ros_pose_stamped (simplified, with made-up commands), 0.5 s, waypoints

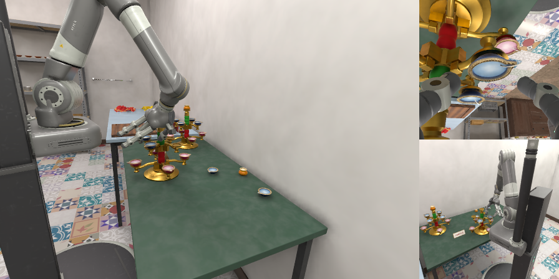R 346 -112 205, -6 57 -82, -100 -2 6, 67, tips 0 -46 176, 30 125 157, 0 44 178, -30 123 158. Base. Camera -24 -896 455, 64 71 -28, 75 -66 5
pose: {position: {x: 0.3457, y: -0.1118, z: 0.2046}, orientation: {x: -0.673, y: 0.675, z: 0.236, w: 0.188}}
gripper: {position: 0.0670}
thumb: {thumb_x: 0.0000, thumb_y: -0.0461, thumb_z: 0.1759}
index: {index_x: 0.0303, index_y: 0.1247, index_z: 0.1570}
middle: {middle_x: 0.0000, middle_y: 0.0442, middle_z: 0.1784}
ring: {ring_x: -0.0303, ring_y: 0.1232, ring_z: 0.1584}
base: {forward: 0.0000, left: 0.0000, turn_left: 0.000}

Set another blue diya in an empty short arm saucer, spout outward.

pose: {position: {x: 0.3960, y: -0.1839, z: 0.2246}, orientation: {x: -0.844, y: 0.462, z: 0.251, w: 0.103}}
gripper: {position: 0.0678}
thumb: {thumb_x: 0.0000, thumb_y: -0.0465, thumb_z: 0.1759}
index: {index_x: 0.0303, index_y: 0.1242, index_z: 0.1574}
middle: {middle_x: 0.0000, middle_y: 0.0446, middle_z: 0.1785}
ring: {ring_x: -0.0303, ring_y: 0.1249, ring_z: 0.1573}
base: {forward: -0.0001, left: 0.0000, turn_left: 0.001}
